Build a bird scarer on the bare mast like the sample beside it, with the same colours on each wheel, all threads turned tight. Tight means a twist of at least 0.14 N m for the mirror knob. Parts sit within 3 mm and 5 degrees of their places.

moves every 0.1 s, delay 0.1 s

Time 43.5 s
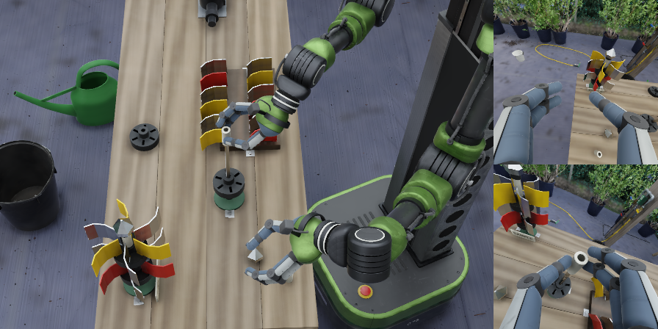C555 R488816490417555498473463589017t500487646i512526647m488515648e576796579 L503792400417556494493500600040t500529645i512472647m488472647e600791450

R501544502
R501548502
R501550501
R501549501
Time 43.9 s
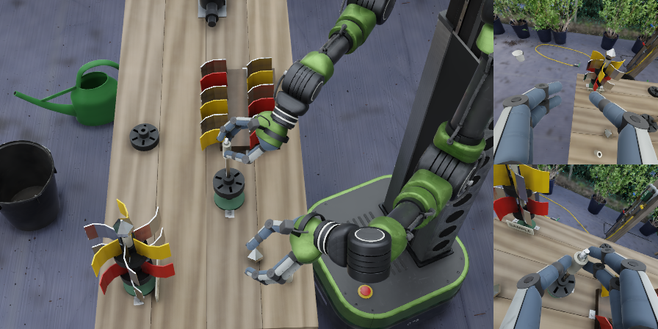C555 R488830490417555498473463589017t500487646i512526647m488515648e577796580 L503792400417556494493500600040t500529645i512472647m488472647e600791450

R501547501
R501540501
R501532501
R501522501
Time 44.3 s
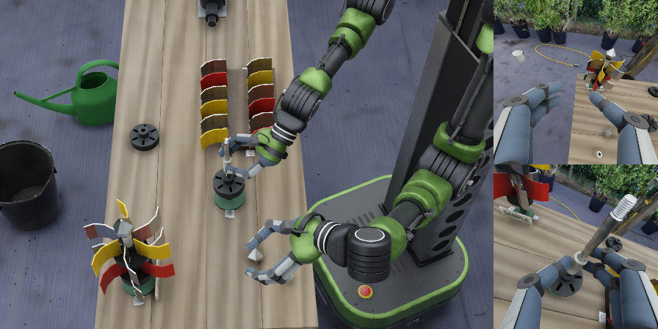C555 R488845490416555498473463589017t500487646i512526647m488515648e576796580 L503792400417556494493500600040t500529645i512472647m488472647e600791450

R501513501
hold
hold
R500500501
